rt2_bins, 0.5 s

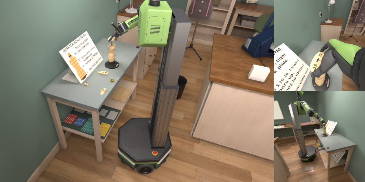R 310 -433 1054, 57 -18 -80, -30 -95 1, 60, tips 15 -4 124, 15 96 125, 7 45 62, -10 43 56. Base. Camera 254 1188 1811, -9 -76 -64, -100 7 6

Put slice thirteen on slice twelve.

0 128 128 121 131 129 128 136 128 128 128 128 128 128 128 128 128 128 128 128 128 128 128
